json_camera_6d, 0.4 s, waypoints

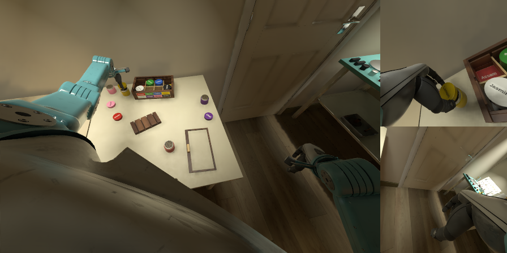R 371 129 485, 0 53 84, 61 -67 42, 33, tips 16 14 124, 15 79 125, 6 44 74. L -415 -252 814, 0 54 84, 44 75 -49, 27, tips 16 -18 124, 15 -76 125, 6 -45 62. Base. Head 31 57. Camera 620, 0 -54 -84
{"right": {"position": [0.371, 0.129, 0.485], "rotation": [-0.796, -0.510, 0.326, 0.605, -0.674, 0.424], "gripper": 0.033, "thumb": [0.016, 0.014, 0.124], "index": [0.015, 0.079, 0.125], "middle": [0.006, 0.044, 0.074]}, "left": {"position": [-0.415, -0.252, 0.814], "rotation": [0.896, -0.376, 0.236, 0.444, 0.753, -0.486], "gripper": 0.027, "thumb": [0.016, -0.018, 0.124], "index": [0.015, -0.076, 0.125], "middle": [0.006, -0.045, 0.062]}, "base": [0.000, 0.000, 0.000], "head": [0.549, 0.999]}

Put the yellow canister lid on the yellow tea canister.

{"right": {"position": [0.371, 0.129, 0.485], "rotation": [-0.796, -0.510, 0.326, 0.605, -0.674, 0.424], "gripper": 0.033, "thumb": [0.016, 0.014, 0.124], "index": [0.015, 0.079, 0.125], "middle": [0.006, 0.044, 0.074]}, "left": {"position": [-0.415, -0.239, 0.832], "rotation": [0.897, -0.375, 0.235, 0.442, 0.754, -0.485], "gripper": 0.012, "thumb": [0.017, -0.035, 0.121], "index": [0.017, -0.060, 0.122], "middle": [0.006, -0.045, 0.062]}, "base": [0.000, 0.000, 0.000], "head": [0.549, 0.999]}
